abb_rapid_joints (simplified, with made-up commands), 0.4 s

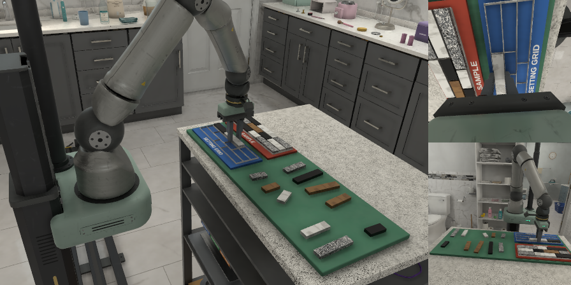R joints 9 32 31 115 -25 40 -55, 482 128 40, 0 1 -100, -100 -3 0, 22. Torso joints 524. Base. Camera -64 -863 643, 38 79 -49, 91 -42 2
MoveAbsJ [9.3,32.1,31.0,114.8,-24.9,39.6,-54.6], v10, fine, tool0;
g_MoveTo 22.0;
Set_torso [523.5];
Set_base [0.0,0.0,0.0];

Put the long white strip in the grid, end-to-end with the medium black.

g_MoveTo 32.2;
Set_base [0.0,0.1,0.0];
